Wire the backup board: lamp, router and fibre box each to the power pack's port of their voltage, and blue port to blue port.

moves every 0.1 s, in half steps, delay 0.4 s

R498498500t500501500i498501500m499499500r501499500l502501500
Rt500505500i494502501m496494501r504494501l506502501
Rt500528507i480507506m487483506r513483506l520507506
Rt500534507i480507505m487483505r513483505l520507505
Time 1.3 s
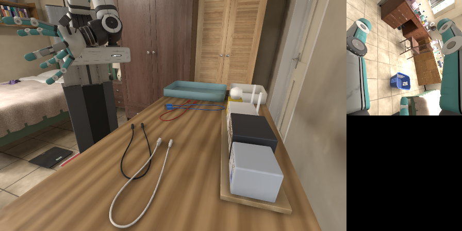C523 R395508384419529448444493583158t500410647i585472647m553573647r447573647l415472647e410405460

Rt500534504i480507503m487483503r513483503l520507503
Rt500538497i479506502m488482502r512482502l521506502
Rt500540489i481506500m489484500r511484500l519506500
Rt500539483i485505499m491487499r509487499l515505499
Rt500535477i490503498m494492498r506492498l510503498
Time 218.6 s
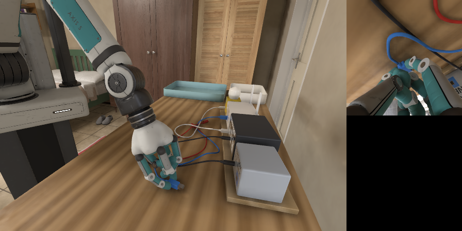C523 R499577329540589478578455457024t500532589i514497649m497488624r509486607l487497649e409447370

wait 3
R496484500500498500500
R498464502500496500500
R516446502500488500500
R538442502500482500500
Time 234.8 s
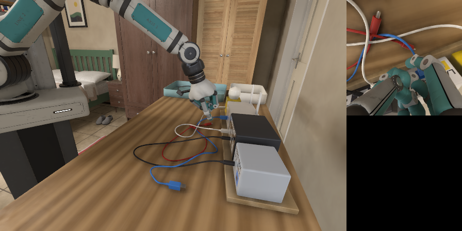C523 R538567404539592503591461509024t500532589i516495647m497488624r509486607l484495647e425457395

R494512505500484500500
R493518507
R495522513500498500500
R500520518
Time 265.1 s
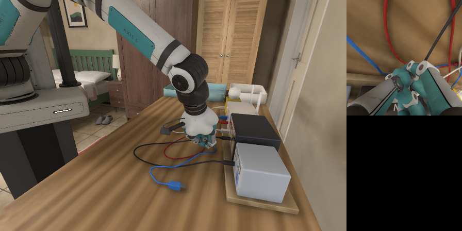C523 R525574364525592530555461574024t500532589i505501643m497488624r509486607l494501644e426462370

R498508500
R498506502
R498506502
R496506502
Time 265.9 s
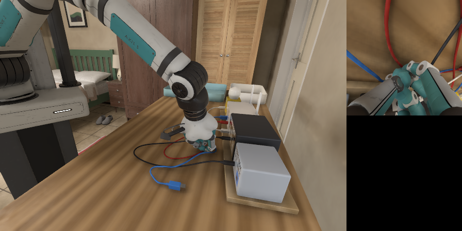C523 R525578364525592530555461574024t500532588i505501643m497488624r509487607l494501643e428464370

R493500495
R491500489
R488500485
R486500483
R486500483
R488500483
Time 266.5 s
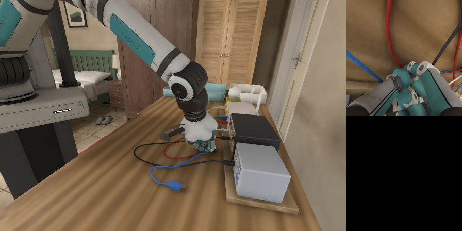C523 R525579364525592530554461574024t500532588i505502643m497488624r509487607l494502643e428464369

R490500485
R491500487
hold
R496500496
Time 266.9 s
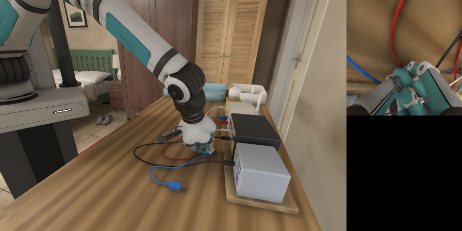C523 R523579361525592530555461574024t500532589i505502643m497488624r509486607l494502643e427463368

hold
hold
R491500495
R487500489
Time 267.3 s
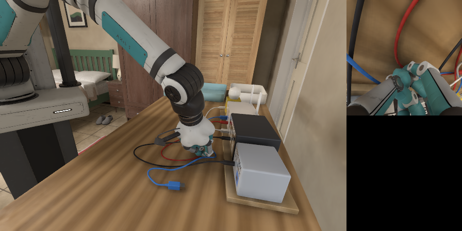C523 R522579358525592530555461574024t500532588i505502643m497488624r509487607l494502643e426463367

R484500486
R484500486
R482500486
R482500486
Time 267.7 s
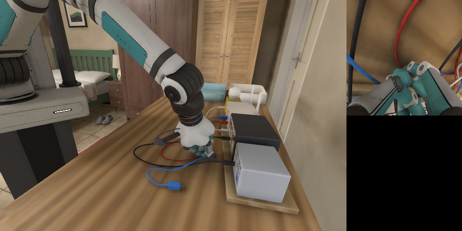C523 R521579358525592530555461574024t500532588i505502643m497488624r509487607l494502643e426463366

R484500484
R486500485
R489500491
hold
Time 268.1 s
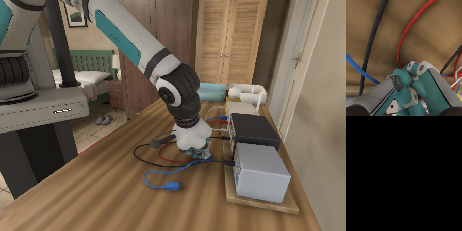C523 R519579355525592530555461574024t500532589i505502643m497488624r509486607l494503643e425462365

hold
hold
R491500495
R487500491
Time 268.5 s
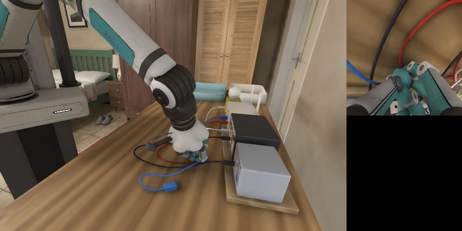C523 R517579352525592530555461574024t500532588i505502642m497488624r509487607l494503643e424461364

R485500488
R485500488
R485500488
R485500490
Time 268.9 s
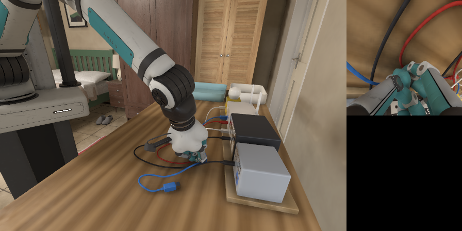C523 R516579352525592530555461574025t500532589i505502642m497488624r509486607l494503643e423461364

R489500493
hold
hold
hold
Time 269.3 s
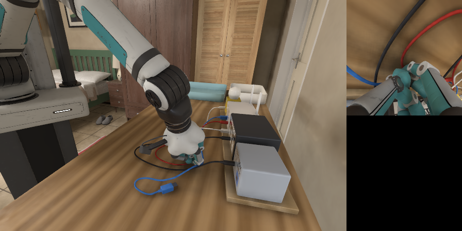C523 R513579349525592530555461574024t500532588i505502642m497488624r509487607l494503643e422460363

R496496498
R496492498
R496484500
R498480500
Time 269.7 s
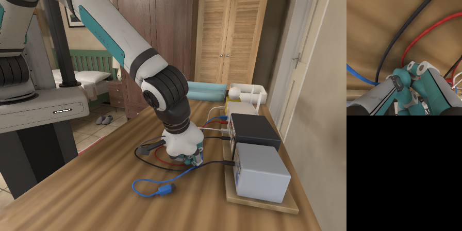C523 R513579348525592530554461574025t500532589i505502642m497488624r509486607l494503643e422460363

R498484500
hold
hold
hold
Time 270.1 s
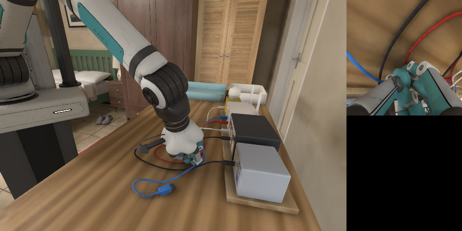C523 R513577348525592530555461574024t500532588i505501643m497488624r509487607l494502644e421459363

R505492512500504500500
R512486521500508500500
R519484528500508500500
R521488528502508502500
R519492526502510502500
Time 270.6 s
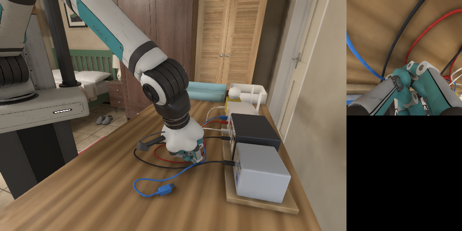C523 R513576348525592530555461574025t500532589i505501643m497488624r509486607l494501644e421458363

R517494524502510500500
R512496521500510500500
R507498511500510500500
R503500506
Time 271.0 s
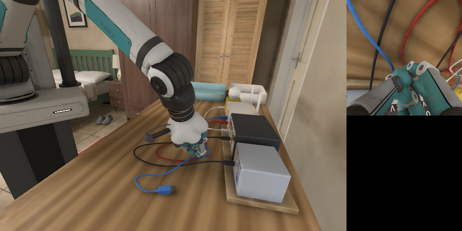C523 R516573353526592529558461571024t500532588i505501643m497488624r509487607l494501644e421458366

hold
hold
hold
R500506498500504500500
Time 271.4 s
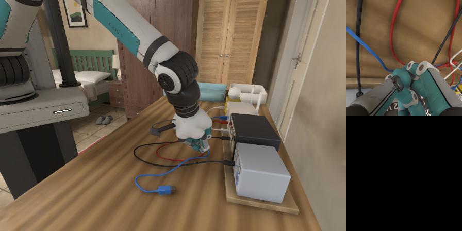C523 R520573357528592527564461566024t500532589i505501643m497488624r509487607l494501644e422458368

R501514494500510500500
R502518496
R500516498500504500500
R500514498
R498512500
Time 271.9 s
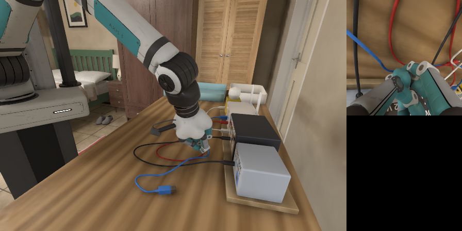C523 R520574357528592527566461565024t500532588i505501643m497488624r509487607l494501644e423459368

hold
hold
hold
R493502495500498500500
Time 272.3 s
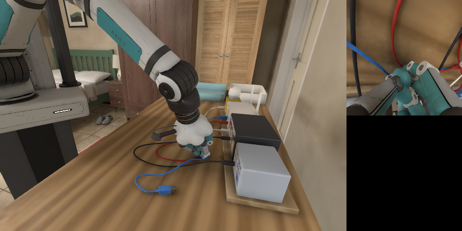C523 R521578356529592526568461562024t500532589i505501643m497488624r509487607l494501644e424460367

R489502489
R486502485500496500500
R484502484500496500500
R484502484500496502500
R484500484500496502500
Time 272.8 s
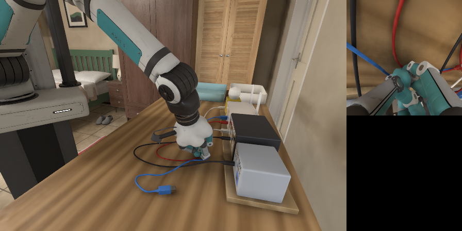C523 R521578356529592526568461562024t500532588i505502643m497488624r509487607l494502643e425461367

R486500485500494500500
R486500485
R486500483500496500500
R484500484500496500500
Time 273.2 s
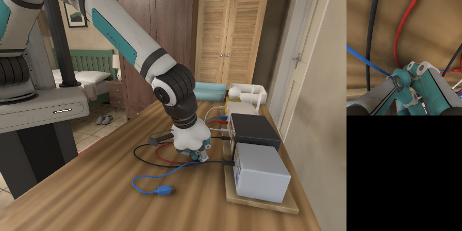C523 R519579353528592527566461564024t500532589i505502643m497488624r509487607l494503643e424461365

R484500484500496500500
R486500485500496500500
hold
R494500497
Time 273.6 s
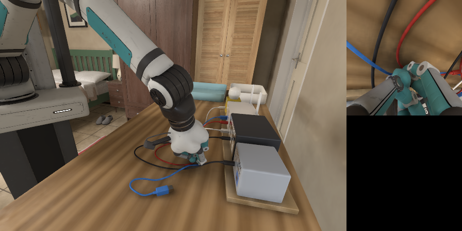C523 R517579350528592528564461566024t500532588i505502643m497488624r509487607l494503643e423461364

hold
hold
hold
R489500495
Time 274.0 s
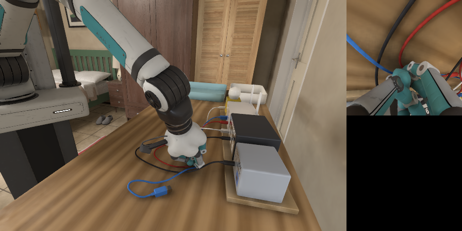C523 R515579347527592529563460567024t500532588i505502643m497488624r509487607l494503643e422460362

R481500492
R477500490
R477500492
R479500492
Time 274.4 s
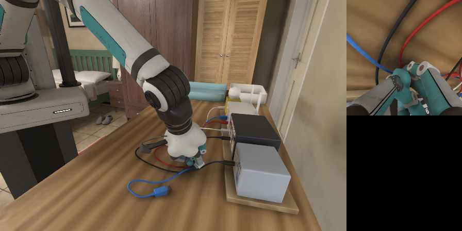C523 R515579347527592529563460567024t500532589i505502643m497488624r509486607l494503643e422460362

R479500490
R479500490
R477500490
R477500490
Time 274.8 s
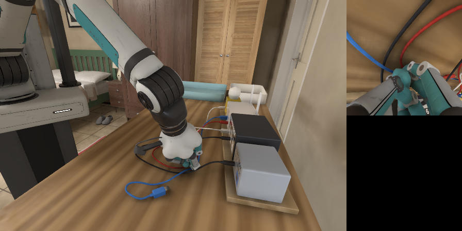C523 R511579345527592529563460567024t500532588i505502643m497488624r509487607l494503643e421459362

R477500490
R479500490
R479500492
R485500493
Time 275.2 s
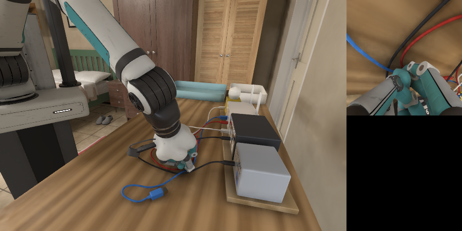C523 R508579343527592529563460567025t500532589i505502642m497488624r509486606l494503643e419458361

hold
hold
hold
R490500497
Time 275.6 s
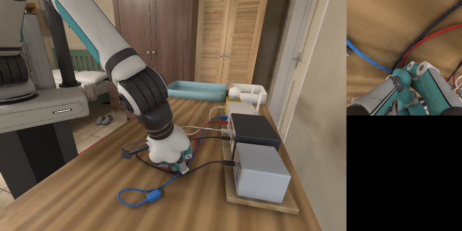C523 R504579342527592529563460567024t500532588i505502642m497488624r509487607l494503643e417456360

R483500494
R479500490
R479500490
R479500492
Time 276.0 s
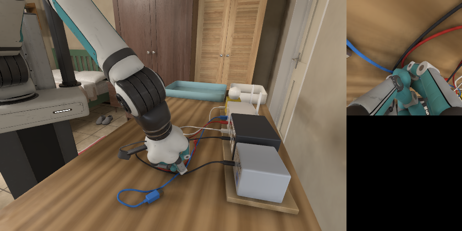C523 R503579341527592529563460567025t500532589i505502642m497488624r509486607l494503643e417456360

R479500492
R479500492
R479500492
R479500492
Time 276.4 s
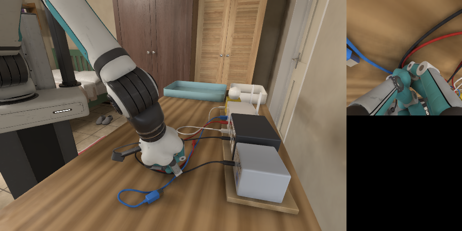C523 R500579339527592529562460567024t500532588i505502642m497488624r509487607l494503643e415455359

R479500492
R479500492
R477500492
R477500492
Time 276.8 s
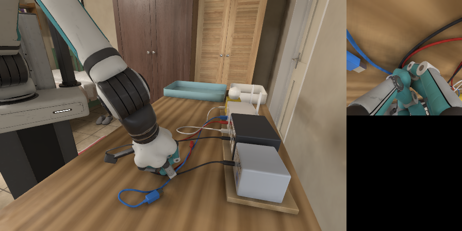C523 R497579338527592529563460567025t500532589i505502642m497488624r509486607l494503643e413454359

R479500494
R485500495
hold
hold
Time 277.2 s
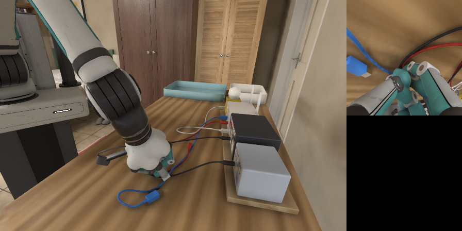C523 R493579336527592529563460567024t500532588i505502642m497488624r509487607l494503643e411453358

hold
R490500499
R482500498
R477500496
